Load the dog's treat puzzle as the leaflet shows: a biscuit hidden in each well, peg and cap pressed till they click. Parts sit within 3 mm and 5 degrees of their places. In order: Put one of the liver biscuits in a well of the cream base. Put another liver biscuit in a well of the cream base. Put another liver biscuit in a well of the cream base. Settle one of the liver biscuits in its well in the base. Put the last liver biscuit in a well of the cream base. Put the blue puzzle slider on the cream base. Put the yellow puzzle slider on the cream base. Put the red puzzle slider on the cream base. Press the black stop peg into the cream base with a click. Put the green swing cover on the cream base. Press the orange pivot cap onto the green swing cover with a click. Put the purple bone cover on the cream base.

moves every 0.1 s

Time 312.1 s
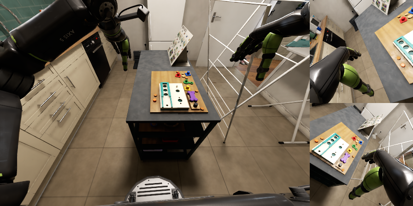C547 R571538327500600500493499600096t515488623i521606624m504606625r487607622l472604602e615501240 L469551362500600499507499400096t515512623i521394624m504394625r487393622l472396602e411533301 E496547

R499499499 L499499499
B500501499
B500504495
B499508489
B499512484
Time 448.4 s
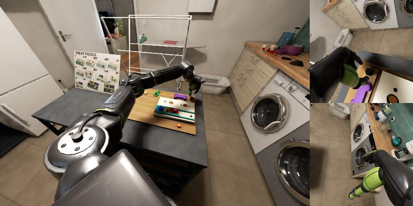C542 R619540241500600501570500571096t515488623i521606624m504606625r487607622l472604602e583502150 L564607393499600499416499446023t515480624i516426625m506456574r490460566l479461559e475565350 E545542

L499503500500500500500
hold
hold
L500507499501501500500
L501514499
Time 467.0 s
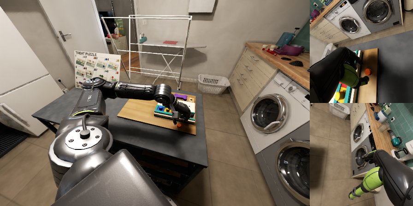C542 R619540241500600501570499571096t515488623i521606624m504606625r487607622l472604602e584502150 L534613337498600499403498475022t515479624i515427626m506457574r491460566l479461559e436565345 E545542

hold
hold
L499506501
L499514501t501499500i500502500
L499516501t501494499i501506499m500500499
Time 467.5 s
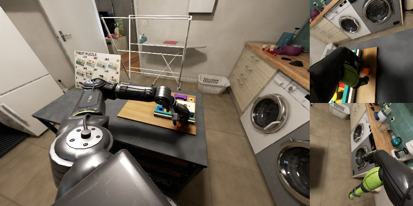C542 R619540241500600501570500571096t515488623i521606624m504606625r487607622l472604602e584502150 L533616338498600499403498475022t515479624i515427626m506457574r491460566l479461559e436566345 E545542

L500512500t500495500i500506500m500499500
L500507500t500495500i500505500
L500503500i499504500m500500501
Lt500496500i500505500m500500501
Lt500496500i500505500
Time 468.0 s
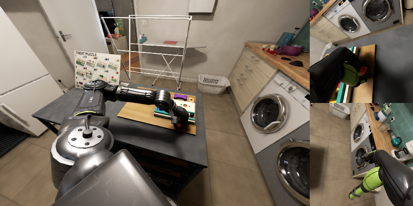C542 R619540241500600501570500571096t515488623i521606624m504606625r487607622l472604602e584502150 L533620338498600499403498475013t515473624i515434625m506456574r491460566l479461559e436568344 E545542

Lt500496500i500505500
Lt499500500i500502500
Lt500496499i500505499m500500499
L500497500t500491498i501509497m500500497r499500497l500500498
L500486500t502488497i502512496
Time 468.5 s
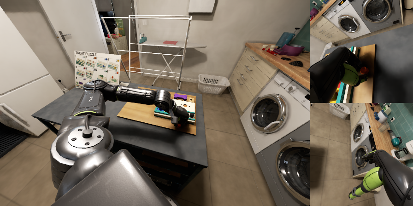C542 R619540241500600501570500571096t515488623i521606624m504606625r487607622l472604602e584502150 L533620338498600499403498475009t515471624i515438626m506456573r490460565l479461559e436568344 E545542

L499472500t501489497m500500497l501500497
L497460506t502487497i502511497m500500497r500500497l501499497
L494457515m500500497
L489468530500499500500m500500497r500500497l500500498
L485482542m500500497r500499497l500500498
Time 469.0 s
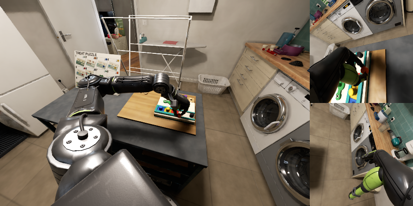C542 R619540241500600501570500571096t515488623i521606624m504606625r487607622l472604602e584502150 L532603343499600500403499475008t515470624i516438626m506456569r490460561l479460555e433562344 E545542

L482493549500499500500
L481498551500499500500t501489497i502512496m500500497r500499497l500499498
L482500550500499500500
L482500549500499500500m500500497r500499498l500499498
L483505546500499500500
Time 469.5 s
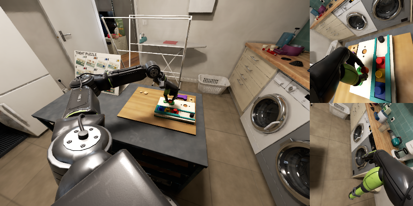C542 R619540241500600501570500571096t515488623i521606624m504606625r487607622l472604602e584502150 L521601371499600499404499473008t515470625i516438626m506456565r490459557l478459552e429560342 E545542

L485510540
L491515526501499500500m500499499r500499499l500499499
L496517511e500501500
L499511502e500500500
Le500500500
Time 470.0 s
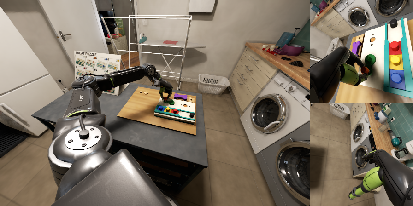C542 R619540241500600500570500571096t515488623i521606624m504606625r487607622l472604602e584502150 L517608383499600499404499472008t515470625i516438626m506455563r490457556l478458551e429562342 E545542

hold
L500499499
hold
L500502500
L501505500
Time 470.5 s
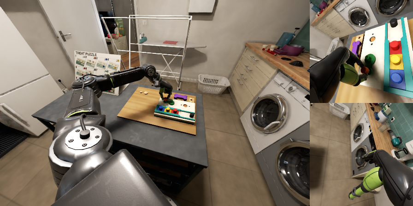C542 R619540241500600500570500571096t515488623i521606624m504606625r487607622l472604602e584502150 L517609384499600499404499472008t515470625i516438626m506455563r490457556l478458551e429562342 E545542

L501505500
L501504500
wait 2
L500499499
hold
L500500499t502485495i501515495l501500501
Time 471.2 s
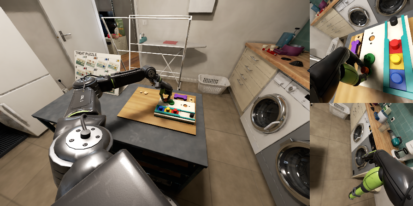C542 R619540241500600501570500571096t515488623i521606624m504606625r487607622l472604602e584502150 L517610384499600499404499472008t515470625i516438626m506455563r490457556l478458551e430562342 E545542

L500502499t503474490i503524490m500500501r500500501
L500504499t504467486i505531485
L500505500t504467486i506532485
L500507500i506532484m500500499r499499499
L500509499i506532484l500500499
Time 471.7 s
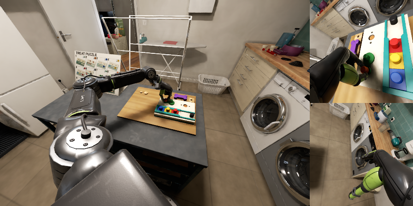C542 R619540241500600501570499571096t515488623i521606624m504606625r487607622l472604602e584502150 L517612384500600500404500472007t516469624i516439625m506455564r490457557l478458552e430563343 E545542

L500510499t504467485
L500509499499500501500
hold
L500505500
L500502499
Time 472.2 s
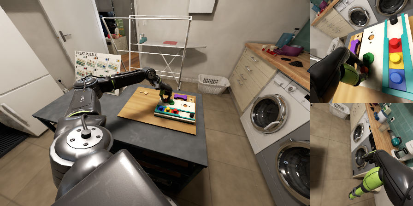C542 R619540241500600501570499571096t515488623i521606624m504606625r487607622l472604602e584502150 L518612384500600499404500472007t515469624i516440625m506455563r489457556l478458551e430563343 E545542

L500498499
L500495499
hold
L500496499
hold
hold
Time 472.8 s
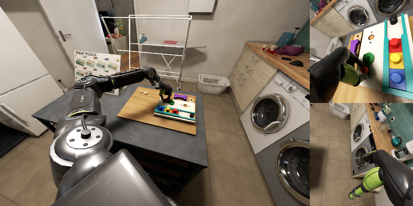C542 R619540241500600500570500571096t515488623i521606624m504606625r487607622l472604602e584502150 L517612384499600499404499472006t514469624i516439625m506455563r489457556l478458551e430563342 E545542

L500497499t503483494i503517494
L500499499t500501500i500501500
Lt500502500i500498500
Lt500504500i500496500
Lt500509500i500490500m500500502r500501502l500501501
L500497499t501509500i500489500m500503504r500500504l501503503
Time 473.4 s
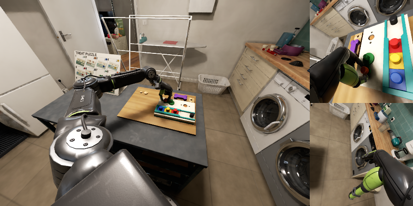C542 R619540241500600500570500571096t515488623i521606624m504606625r487607622l472604602e584502150 L517612384499600499404499472017t514476624i515432626m506455563r490457557l478459551e430563342 E545542

L500486499t501505500i500494500m500501509r500501504l500501504
L502474500500498500500t501503500i500496500m500501507r501503504l500501503
L509475504500491500500t500506500i499494500m500499506r500503504l501501506
L515483506500485500500m500500504r500500504
L518491508500482500500i500496500r500499504e515498507
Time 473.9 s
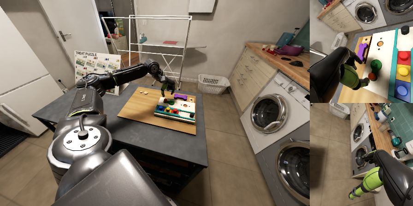C542 R619540241500600501570500571096t515488623i521606624m504606625r487607622l472604602e584502150 L521603386499600499408499461029t515483624i515423626m506457573r490460563l479461558e433562344 E545542

L519496509500482500500r500500502e516497507
L519498509501482500500r500500502e518500507
L518499508501481500500r500501501
L518499507500481500500
L518499507500482500500
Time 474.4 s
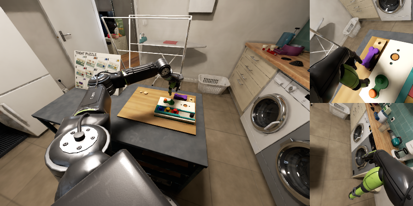C542 R619539241500600500570500571096t515488623i521606624m504606625r487607622l472604602e584502150 L532602391499600499430498429031t515485624i515422626m506457574r490460566l479461559e443562348 E545542

L518499508501482500500
L518499508501482500500
L518499508500482500500
L518501508500482500500
L518505507501482500500
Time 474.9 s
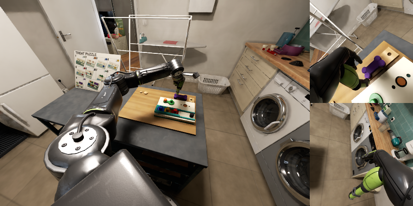C542 R619540241500600500570500571096t515488623i521606624m504606625r487607622l472604602e584502150 L541602396499600499458499409031t515485624i515422626m506457574r490460566l479461559e458563350 E545542

L516510507501483500500
L511515505500488500500
L506518502500493501500
L502512500
hold
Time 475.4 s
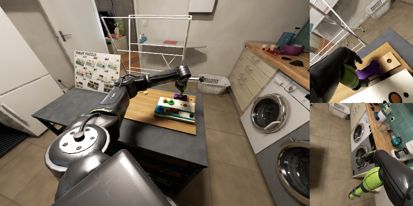C542 R619540241500600500570500571096t515488623i521606624m504606625r487607622l472604602e583502150 L546609398498600499473499404031t515485624i515422626m506457574r490460566l479461559e467566350 E545542

hold
hold
L498506500500500499500
L498513500t501499500i500501500
L498515499t500493499i500506499m500499499r500500499
L499511499t500495500i500505500m500499500r500499500e499501500
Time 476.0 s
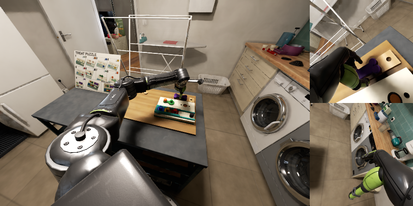C542 R619540241500600501570500571096t515488623i521606624m504606625r487607622l472604602e583502150 L546614398499600499473499404029t515484624i515423625m506457574r490460566l479461559e467568350 E545542

L499507499t500496500i500505500
Lt500497500i500504500r500500501
L499500499t500497500i500505500
Lt500497500i500505500
Lt500497500i500504500
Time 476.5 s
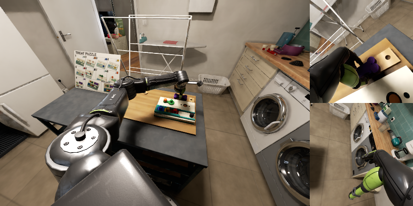C542 R619539241500600501570500571096t515488623i521606624m504606625r487607622l472604602e583502150 L545616398499600499473499404020t515478624i515430625m507456574r490460566l479461559e466568350 E545542

Lt500497500i500505500
Lt500496500i499500500
L500498499t500497500i500504499
L500493499t501490498i502512497m500500498r500500497l500499498
L500485499t501483496i503519494m500500497l500500497
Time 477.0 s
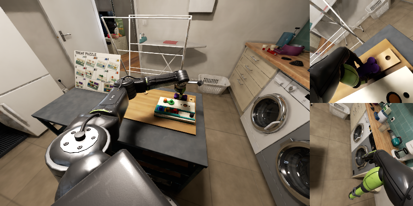C542 R619539241500600500570500571096t515488623i521606624m504606625r487607622l472604602e583502150 L546615398499600499473499404017t515476624i515433625m507456574r490460566l479461559e466568350 E545542

L500476495t502481495i503519494r500500497l501500497
L500471488t502480495i503520494m500500497r500500497l501499497
L503475473t502480494m500500497r500500497l501499498
L505484459i502519494m500500497r500500497l500500498
L506496453m500500497r500500497l500500498
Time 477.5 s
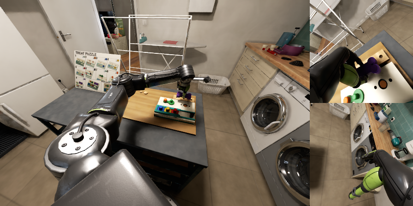C542 R619539241500600500570500571096t515488623i521606624m504606625r487607622l472604602e583502150 L547604385500600500473500404015t515475624i516434625m507456568r490460561l479460554e465564351 E545542

L506504457e503501500
L504512471m500500497r500499497l500499498
L501515486
L500511495m500500497l500499498
Lr499499499
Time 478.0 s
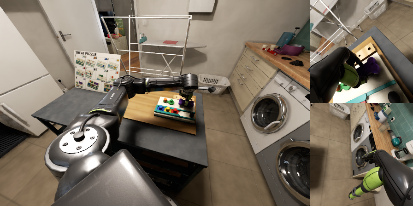C542 R619539241500600500570500571096t515488623i521606624m504606625r487607622l472604602e583502150 L549609375499600500473500404015t515475624i515434625m507456564r490459557l479459552e466566350 E545542

hold
L499499499m500499499l500499499
Lr500499499
hold
hold
L498499500
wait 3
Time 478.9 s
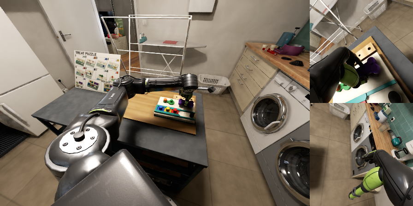C542 R619539241500600501570500571096t515488623i521606624m504606625r487607622l472604602e583502150 L549609375499600500473499404016t515475624i515434625m507455563r490458556l478458550e466566350 E545542

L500503500
L500506501500500499500
L500508500
L499507500
L499504500
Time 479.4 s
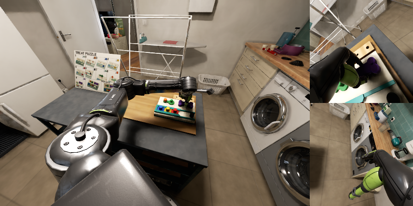C542 R619539241500600500570500571096t515488623i521606624m504606625r487607622l472604602e583502150 L549613375500600499473499404016t515475624i515434625m507455563r490458556l478458550e466568350 E545542

hold
hold
L499500499t501485497i503515496r500499500
Lt500495499i501505499
Lt500501500i500499500r500501500
L499498500t500503500i499497500r500501500
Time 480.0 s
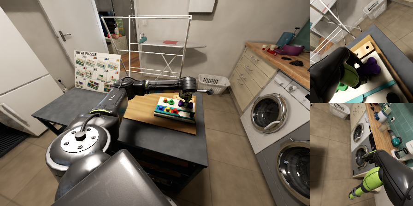C542 R619539241500600501570500571096t515488623i521606624m504606625r487607622l472604602e583502150 L549613375500600500473500404017t515476624i515433626m507455563r490457556l478458550e466568350 E545542

L499487500t500505500i499495500
L498473500t500502500i500497500m500501503r500501502l500501501
L493461501500502500500t500507500i500491500m500501505l500500503
L486455504500505500500t500518500i500481500m500501507r500501505l500501503
L475457509500509500500t500516500m499500506l501502506
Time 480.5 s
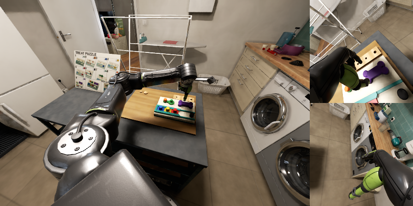C542 R619539241500600501570500571096t515488623i521606624m504606625r487607622l472604602e583502150 L546598376500600500469500405031t515485624i515422626m507456568r490459559l478459553e463562351 E545542

L466464512500513500500m499500505l500501504e463484498
L461470514500515500500m500500504r500500502l500500502e457485495
L461475513500515500500r500500502l500500502
L468481510500512501500
L478487507500508501500m500500501r500500502
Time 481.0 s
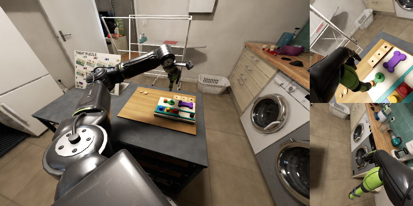C542 R619540241500600501570500571096t515488623i521606624m504606625r487607622l472604602e584502150 L527583383499600499446499416048t515496624i515410626m507456574r490460563l478460558e443556348 E545542

L490493504500504500500r500500502l501500501
Lr500500502l501500501
Lr500500502
Ll500501501
hold
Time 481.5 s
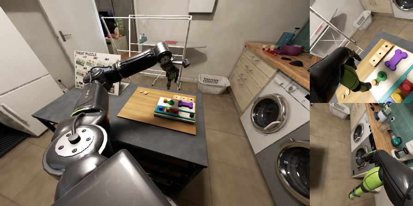C542 R619540241500600501570500571096t515488623i521606624m504606625r487607622l472604602e584502150 L525582384499600499444499417048t515496624i515410626m506456574r490460566l479461559e441556347 E545542

hold
hold
hold
hold
hold
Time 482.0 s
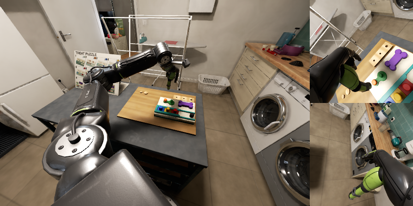C542 R619540241500600500570500571096t515488623i521606624m504606625r487607622l472604602e584502150 L525582384499600499444499417048t515496624i515410626m506456574r490460566l479461560e441556347 E545542

done
